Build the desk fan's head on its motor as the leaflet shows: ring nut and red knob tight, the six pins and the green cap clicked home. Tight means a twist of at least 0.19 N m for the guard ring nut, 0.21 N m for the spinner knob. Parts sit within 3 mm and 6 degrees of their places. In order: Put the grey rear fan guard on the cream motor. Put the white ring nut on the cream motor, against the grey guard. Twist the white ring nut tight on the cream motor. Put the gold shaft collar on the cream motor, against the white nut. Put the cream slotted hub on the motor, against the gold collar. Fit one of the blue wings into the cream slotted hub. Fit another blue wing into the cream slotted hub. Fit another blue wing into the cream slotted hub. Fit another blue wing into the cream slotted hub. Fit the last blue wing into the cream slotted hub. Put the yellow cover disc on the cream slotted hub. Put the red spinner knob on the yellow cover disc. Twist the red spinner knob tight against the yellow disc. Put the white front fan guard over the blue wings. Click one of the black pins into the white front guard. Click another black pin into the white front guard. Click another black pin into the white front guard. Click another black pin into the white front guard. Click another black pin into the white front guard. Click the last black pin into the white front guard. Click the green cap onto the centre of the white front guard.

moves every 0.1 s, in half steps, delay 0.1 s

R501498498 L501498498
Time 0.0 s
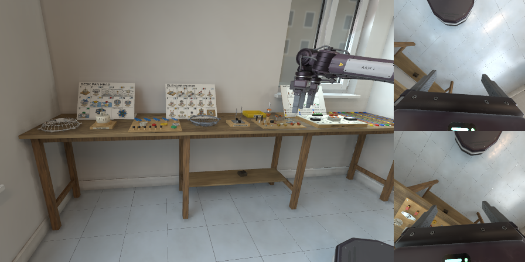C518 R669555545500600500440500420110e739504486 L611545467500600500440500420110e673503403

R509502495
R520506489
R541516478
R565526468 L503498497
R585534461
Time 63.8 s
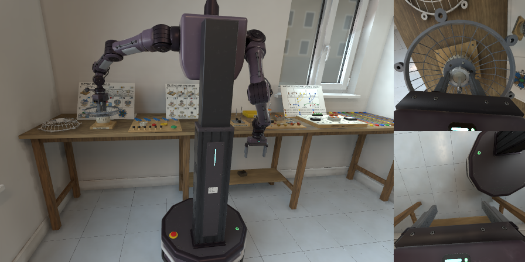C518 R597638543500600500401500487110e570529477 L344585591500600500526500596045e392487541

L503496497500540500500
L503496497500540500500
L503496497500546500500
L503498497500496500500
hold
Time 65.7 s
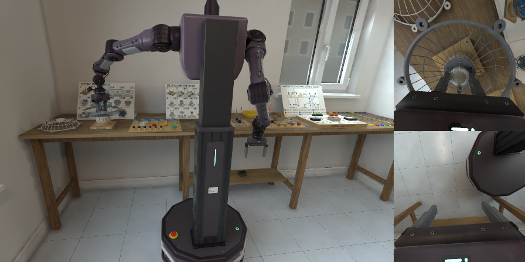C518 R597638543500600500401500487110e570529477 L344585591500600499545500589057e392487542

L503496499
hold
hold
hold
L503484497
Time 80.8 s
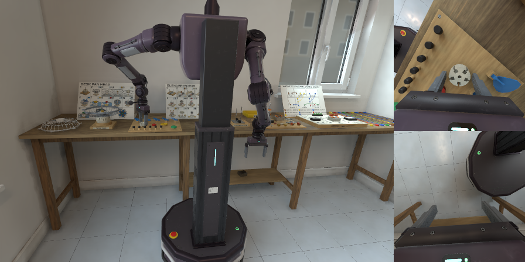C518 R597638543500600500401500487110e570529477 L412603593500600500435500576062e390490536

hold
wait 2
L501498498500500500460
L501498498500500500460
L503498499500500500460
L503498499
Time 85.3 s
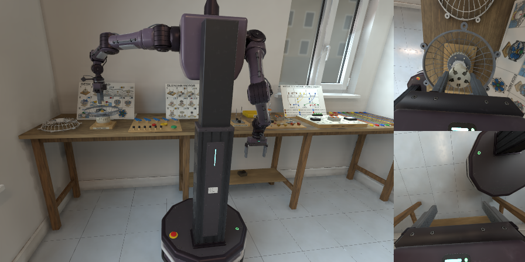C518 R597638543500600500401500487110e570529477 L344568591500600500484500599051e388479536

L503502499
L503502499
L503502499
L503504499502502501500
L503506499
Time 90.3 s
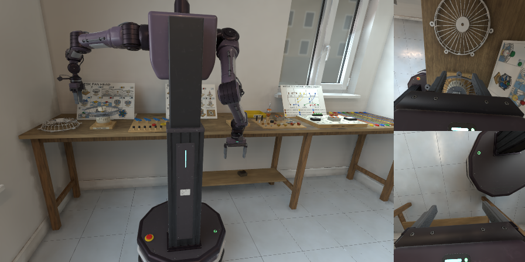C518 R561638537500600500401500487110e537529472 L308568586500600500485500599061e355479531

B500523500
B500511500
hold
hold
hold
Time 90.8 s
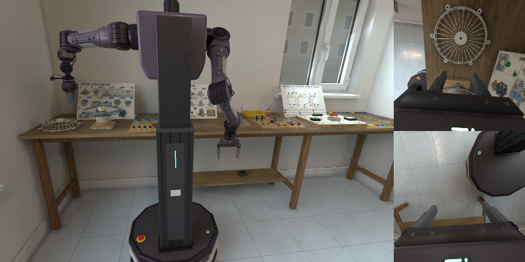C518 R553638537500600500401500487110e526530471 L300567585500600500485500599061e344478529

hold
hold
hold
hold
hold
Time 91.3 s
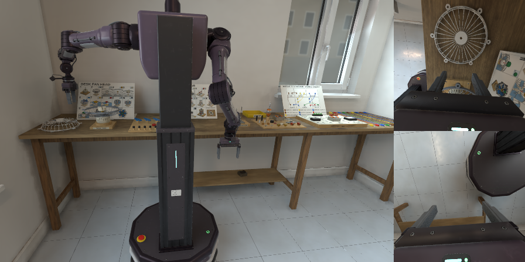C518 R553638536500600500401500487110e526529471 L300568584500600500485500599061e345479529

hold
L514498502500494500500
L530500506500486500500
L557500515499476502500
L582498523499464502460
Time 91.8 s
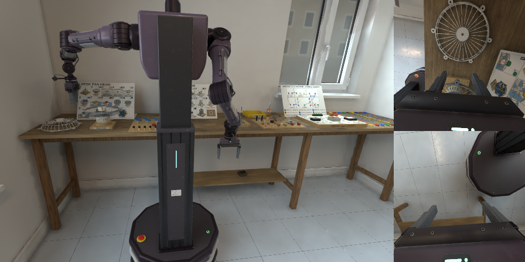C518 R553638537500600500401500487110e526529471 L305568586500600500477500597061e344479528

L603500527499454502460
L614502532499448502460
L618502533500446500500
L618502533500446500500
L619504532500446500461
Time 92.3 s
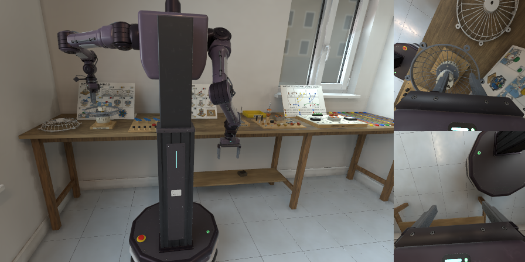C518 R553638537500600500401500487110e526529471 L334568594498600499437500578041e343480525

L620508534498444499500e515506543
L618512533497444501500e521492560
L618512533497446501500e524486562
L611512530498450499500e528492563
L600514526498454499500e530494558
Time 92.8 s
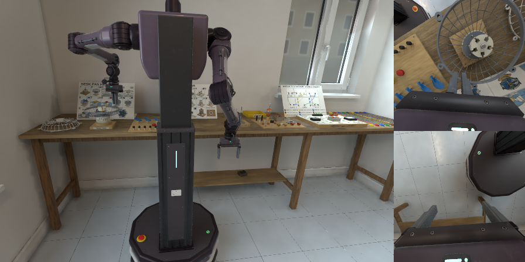C518 R553638537500600500401500487110e526529471 L368572605499600496405500533008e350480541

L579516519500462500500e528502548
L560524516500470500500e525512538
L560546516500472500500
L566564518500470500500
L564564518500472500500
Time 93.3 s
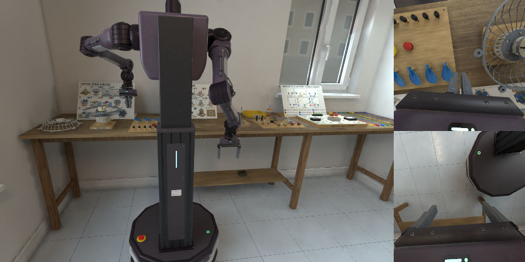C518 R553638536500600500401500487110e526530471 L386581610499600495400500505008e356482550

L559556515500474500500
L541546510500482500500
L523534503500490500500
L509522499
L503512499
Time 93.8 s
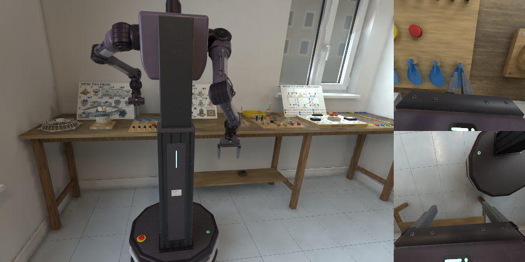C518 R553638537500600500401500487110e526530471 L397594613500600494401499487008e365492558

hold
hold
hold
L501508498
L500516500
L501520498
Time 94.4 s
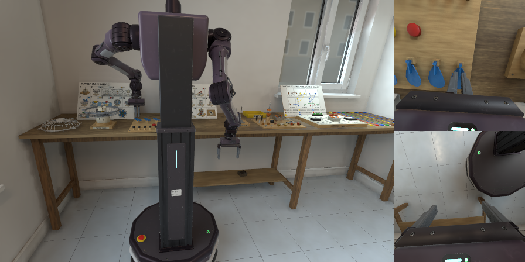C518 R553638536500600500401500487110e526530471 L397596613500600495401500487008e366493559

L501518498
L499512497
L499506497
hold
L501500498
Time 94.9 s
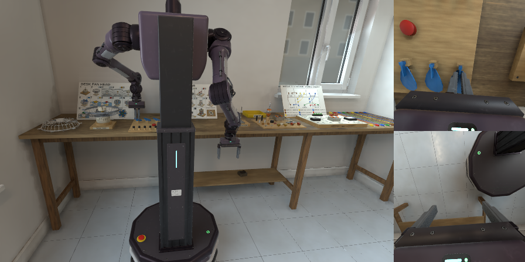C518 R553638537500600500401500487110e526530471 L397600613500600495401500487008e367495559

hold
hold
L501498498500500500492
hold
hold
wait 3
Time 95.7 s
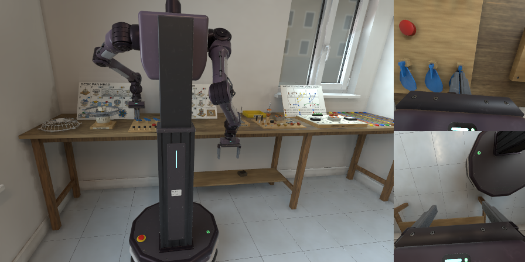C518 R553638537500600500401500487110e526530471 L397600613500600495401500487002e367495559

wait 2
L501490498
L501480498
L501468498
L496456498500502500500e486474492
L483434495501504498500e475462488
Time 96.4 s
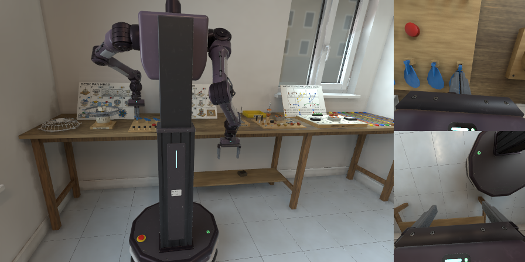C518 R553638537500600500401500487110e526530471 L397595613500600495401500487002e366494558

L468416489500506500500
L458406487500508500500
L454408485502508501500e466444471
L460426488500506500500e476440479
L468448489500506500500e485450485
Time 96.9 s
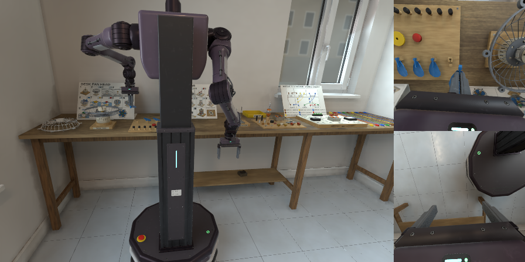C518 R553638536500600500401500487110e526529471 L387573610500600496400500493002e357481552

L461470489500506500500e483466482
L450484486502508501500e482470475
L427490479502514501500
L405488474503518499500
L394490469503518499500
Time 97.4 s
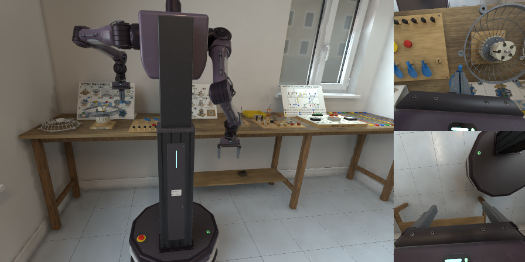C518 R553638537500600500401500487110e526529471 L371566606500600497400500503002e351471544

L395490472504516502500
L410494476504514502500
L432502481502512501500
L461514489502508501500
L485522494
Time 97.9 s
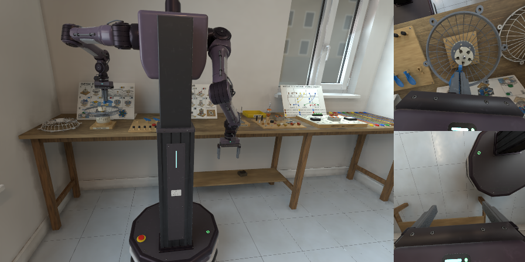C518 R553638536500600500401500487110e526529471 L347566600501600500401501517002e345471532

Re500502500 L497518497e503500508
L501510498
L503502499
hold
hold
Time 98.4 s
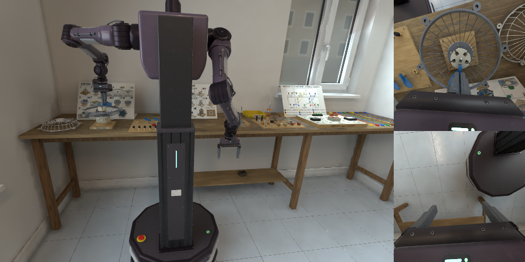C518 R553638536500600500401500487110e526529471 L346570600500600500402500517002e345472532

hold
L503500499
L503504499500502500500
L503504499
L503502499
L503504499
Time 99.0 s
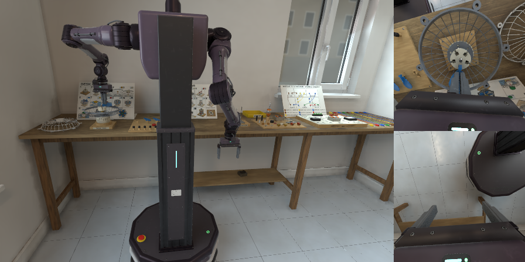C518 R553638536500600500401500487110e526529471 L346571600501600500402500518002e346472532

L501506498
L501508498
L503508497
L503510497
L503508499
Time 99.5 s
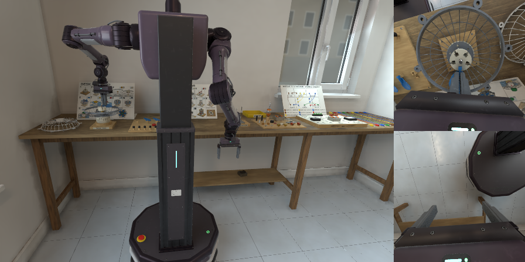C518 R553638537500600500401500487110e526529471 L346574600500600500402500518002e346473533

L503508499
L503506499
hold
L501500498
hold
hold
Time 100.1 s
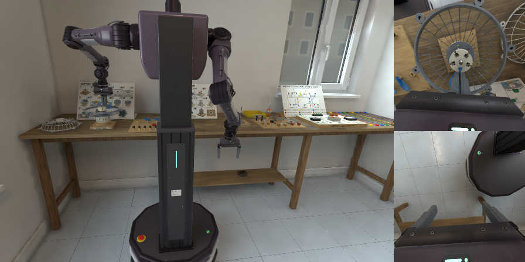C518 R553638536500600500401500487110e526529471 L346575600501600500402501518002e346474534

L501500498500500500515
L501500498500500500507
hold
hold
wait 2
L505490498
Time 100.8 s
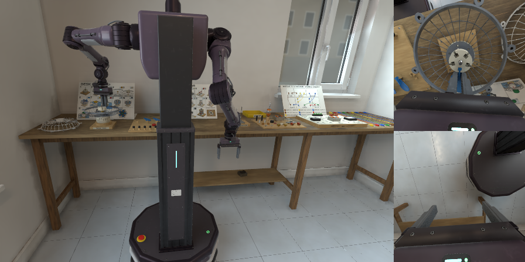C518 R553638537500600500401500487110e526529471 L346576600501600500402501518009e346474534

L509478499
L524476504499496502500
L548484509499492502500
L577490517499490502500
L601496522497488501500e519500544
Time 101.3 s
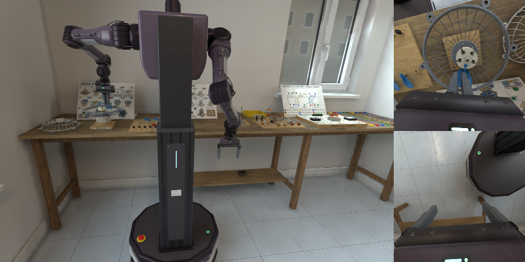C518 R553638536500600500401500487110e526529471 L351572601500600500401500515009e346473534

L616506524498486499500e526502558
Re500500500 L618520524498484499500e533510561
L614534523498484499500
L608544521498486499500
L608548522498486499500
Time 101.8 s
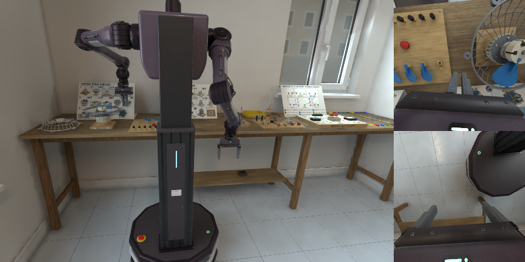C518 R553638537500600500401500487110e526529471 L381576608500600497400500502009e354476549

L608552522498486499500
L599548521498488499500e564532559
L584540517498490499500
L563532511500492500500
L541528506
